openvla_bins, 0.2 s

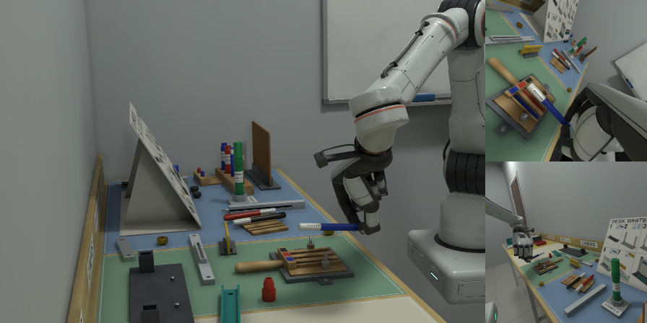R 236 137 1283, 24 94 25, -25 -19 95, 0, tips 24 50 154, 26 79 156, 9 64 89, -14 61 79, -31 59 72. Base. Camera 483, -3 -98 -21

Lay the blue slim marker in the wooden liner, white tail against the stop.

131 142 128 129 138 131 1 128 128 128 128 128 128 128 128 128 128 128 128 128 128 128 128 128 128
